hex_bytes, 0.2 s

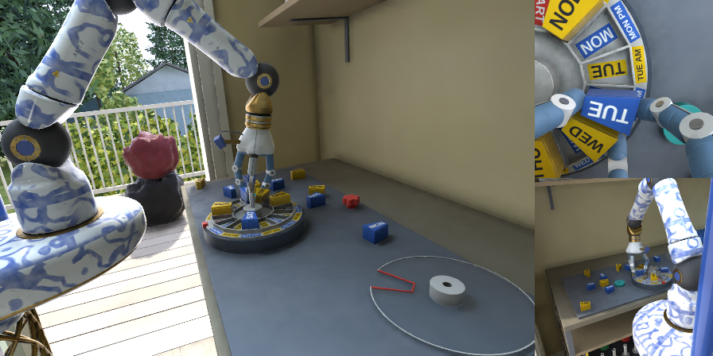R -62 239 720, -21 98 2, 3 -2 100, 43, tips 0 -44 148, 19 8 149, -24 6 151. Base. Camera 318, -3 29 96, 100 10 0

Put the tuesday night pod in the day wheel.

7F2802831800800800B4B80080080080980F80D800800800800800800
